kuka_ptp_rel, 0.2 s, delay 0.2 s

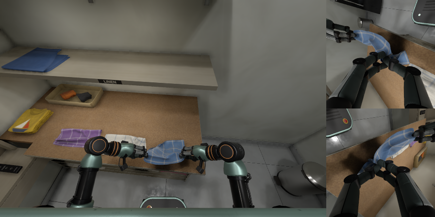R joints -20 3 130 41 -92 -61, 345 -97 978, 21 63 -75, 25 71 66, 0, tips 0 -10 144, 12 1 146, -12 -6 142. L joints -16 6 124 52 -94 -69, 347 86 982, 11 -72 -68, -10 67 -73, 0, tips 0 14 143, 12 3 145, -12 11 140. Torso joints 836. Base. Head 0 50. Camera 129 0 1593, 64 0 -77, 0 -100 0

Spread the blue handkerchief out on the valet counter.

R: PTP_REL {A1 -1.65, A2 2.20, A3 1.99, A4 3.38, A5 0.36, A6 -0.63}
L: PTP_REL {A1 -2.57, A2 1.66, A3 3.40, A4 0.68, A5 0.40, A6 1.07}
